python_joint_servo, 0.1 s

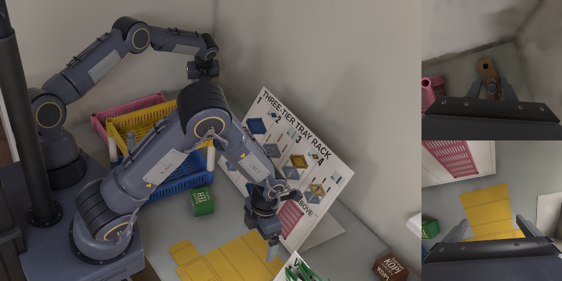R joints 0 33 -23 109 -12 34 -1, 418 -327 107, 0 0 -100, -15 -99 0, 110. L joints 6 70 -10 44 -33 56 72, 686 367 72, 14 31 -94, 92 -40 0, 42. Torso joints 512. Base. Camera -212 -965 1238, 43 61 -67, 83 -55 4
right.servo_j([-0.005, 0.574, -0.407, 1.906, -0.206, 0.593, -0.010])
right.gripper.move(0.110)
left.servo_j([0.110, 1.214, -0.175, 0.770, -0.574, 0.972, 1.265])
left.gripper.move(0.042)
torso.move(0.512)
base.move(0.000, 0.000, 0.000)

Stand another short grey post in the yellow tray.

left.servo_j([0.111, 1.216, -0.175, 0.764, -0.573, 0.976, 1.262])
left.gripper.move(0.004)
